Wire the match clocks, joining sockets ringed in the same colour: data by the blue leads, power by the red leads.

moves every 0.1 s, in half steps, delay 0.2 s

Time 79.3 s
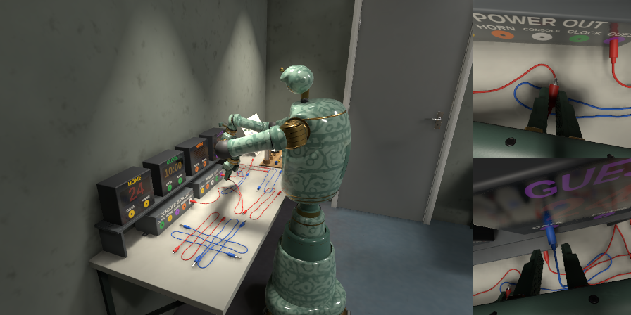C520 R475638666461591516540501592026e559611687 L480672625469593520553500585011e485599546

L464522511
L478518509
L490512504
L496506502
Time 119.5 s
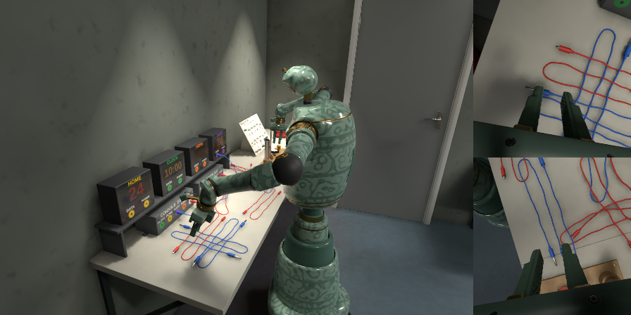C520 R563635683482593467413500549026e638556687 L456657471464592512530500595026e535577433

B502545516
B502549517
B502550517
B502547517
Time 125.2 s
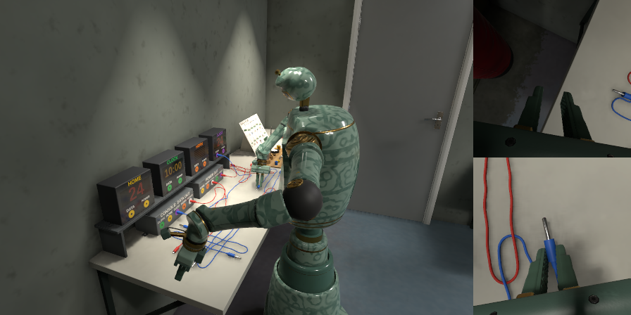C520 R529684625486593465407500538012e588585660 L452658417463592508520500598026e535577389

R451442461500526500500
R439442450500532500500
R432446442500536500500
R428452440500538500500
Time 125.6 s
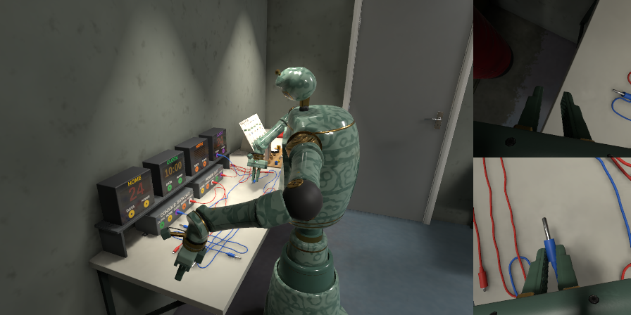C520 R521672619481593468414500552012e588582660 L453658417463592508520500598026e535577389

R428462440500538500500
R428474440500540502500e426540492
R428486440502540502500e416544486
R430494440500540500500
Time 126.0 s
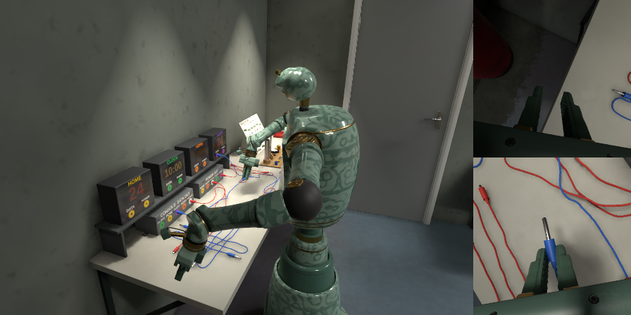C520 R506662605473593474431500573012e579589660 L452658417463592508520500598026e535577389

R430500440500540500500
R430500442500540502500
R430498440500538502500
R430498440500538500500
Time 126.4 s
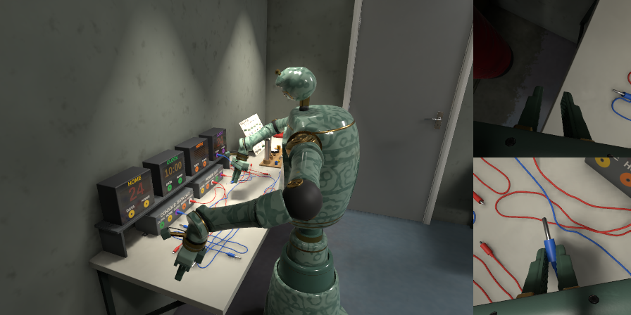C520 R490661592467593484455500589012e560599655 L452658417463592508520500598026e535577389

R430500440500540500500
R432500440500540500500
R434504440500538502500
R438510438500538502500
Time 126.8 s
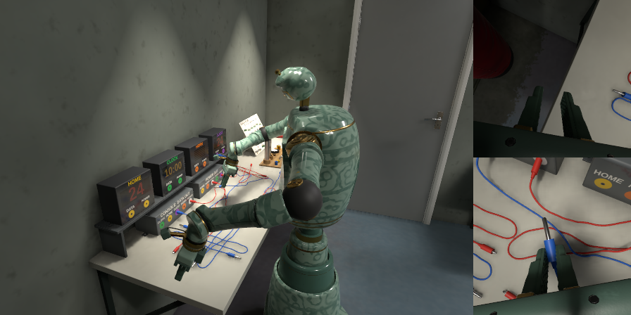C520 R475662579464593494482500598012e540607643 L452658417463592508520500598026e535577389

R440518436500538502500
R446528435500538500500
R448534437500538500500
R448536439498536502500
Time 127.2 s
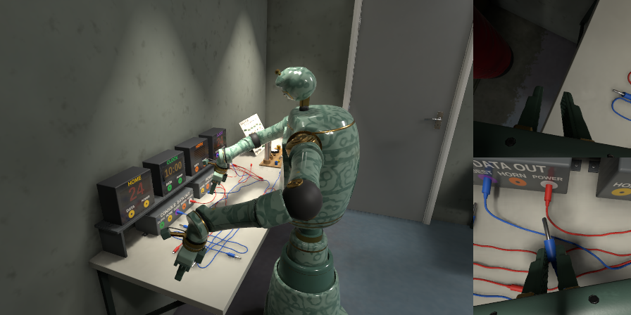C520 R461664566463593504511499599012e524612626 L452658417463592508520500598026e535577389

R447536451498532502500
R447534469500524500500
R450532487500516500500
R458530503
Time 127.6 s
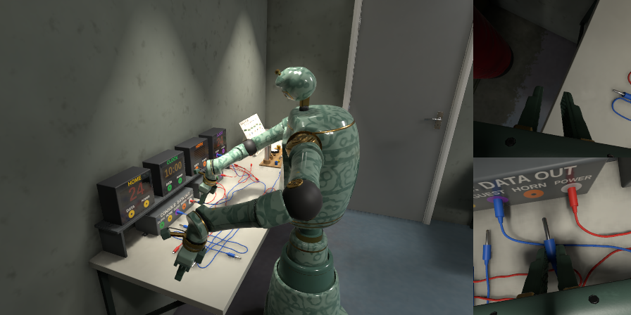C520 R450672554465593514535499594012e515615605 L452658417463592508520500598026e535577389

R470524511498502502500
R484518510
R492512506
R498506502
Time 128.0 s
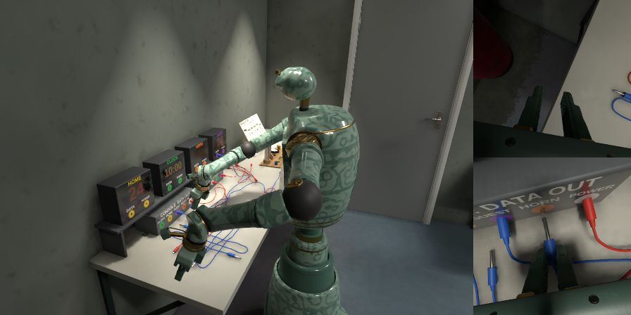C520 R442677554466593515540500592012e513615595 L452658417463592508520500598026e535577389

hold
hold
hold
hold
hold
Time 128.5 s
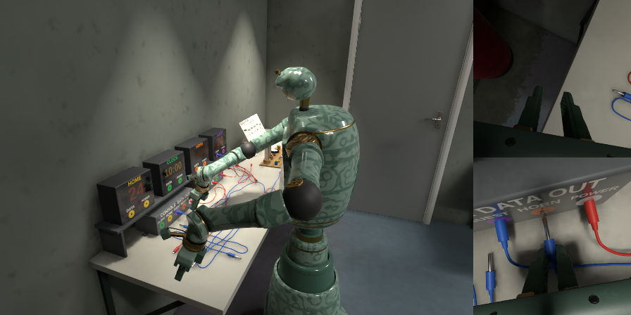C520 R441679554466593515540500592012e513616594 L452658417463592508520500598026e535577389

R498498502
R494498504
R492498504
R492498504
R492500504
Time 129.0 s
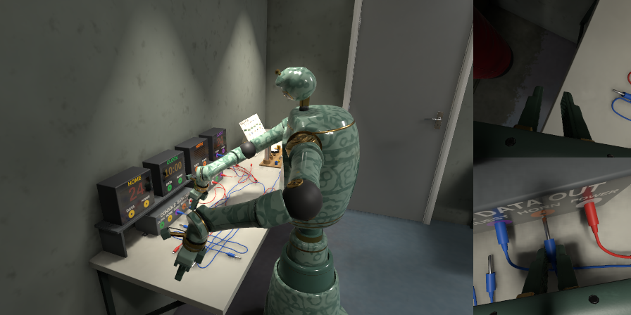C520 R440679555466593515540500592012e513616594 L452658417463592508520500598026e535577389

R492500506
R492498506
R490500506
R490500506
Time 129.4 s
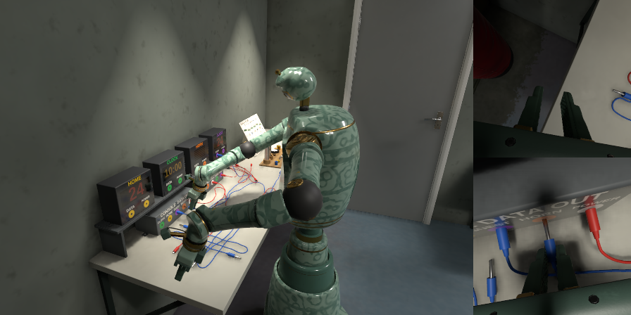C520 R438678555466593515540500592012e512615593 L453658417463592508520500598026e535577389

R490500506
R490500506
R488500506
R486500508502502502500
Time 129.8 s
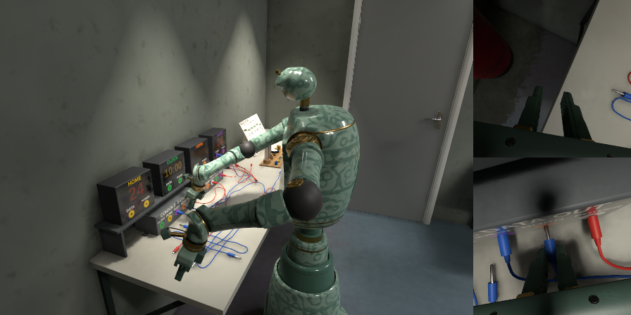C520 R436679556466593515540500592012e512614592 L453658417463592508520500598026e535577389

R486500508
R488500508
R486500510
R482500510
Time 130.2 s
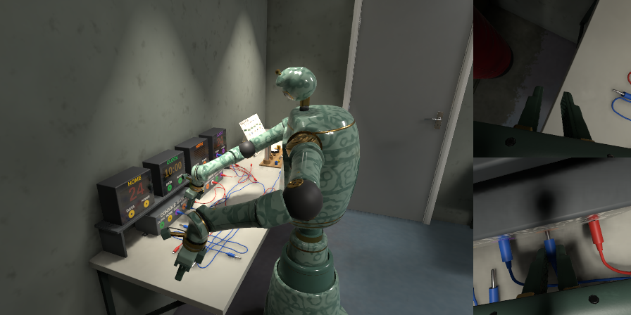C520 R435679557466593515540500592012e511614590 L453657417463592508520500598026e535577389

R480500511
R478500513
R480500511
R482500512
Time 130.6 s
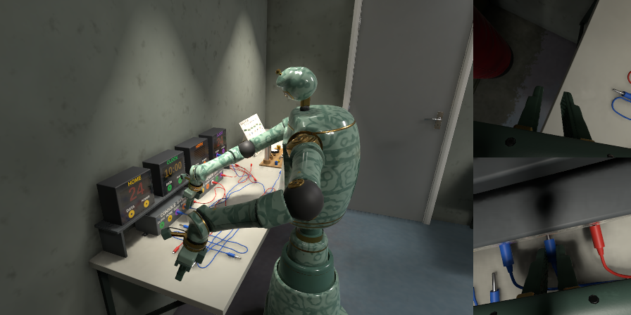C520 R433678557467593515540500591012e510613589 L453657417463592508520500598026e535577389

R482500512
R478500513
R476500513
R478500513
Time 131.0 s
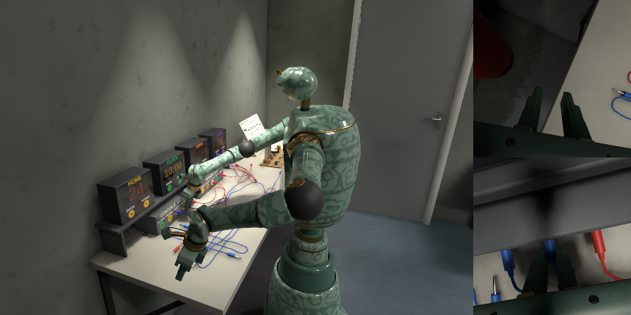C520 R432678558467593515540500591012e510612587 L453657417462592508520500598026e535577389

R482500512
R486500510
R490500508
R492500506
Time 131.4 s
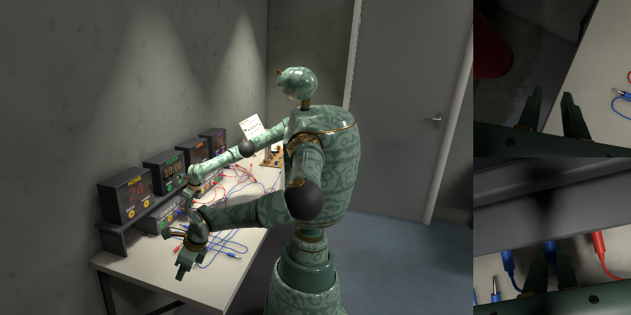C520 R432678558468594515540499591012e510612587 L453657417462592508520500598026e535577389

R496500504
R500500502e500498512
R502500502
hold
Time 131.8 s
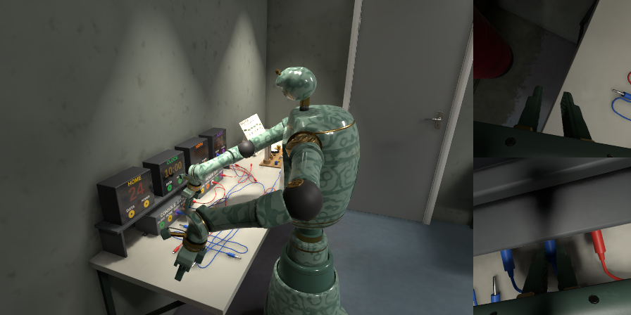C520 R432678558467593515540500591012e510613588 L452658417463592508520500598026e535577389

hold
R502500502500500500514
hold
R500496500
